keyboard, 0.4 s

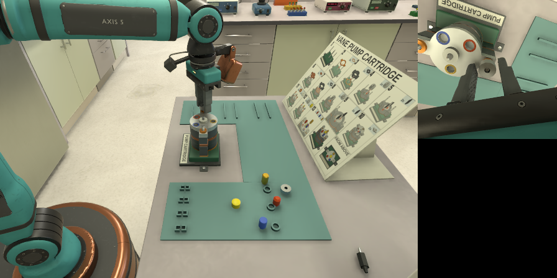R -19 372 618, 0 100 0, -50 0 87, 33. Camera 496, -1 63 78, 100 1 0

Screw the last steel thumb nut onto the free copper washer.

> d30 r22 s32 q9 z6
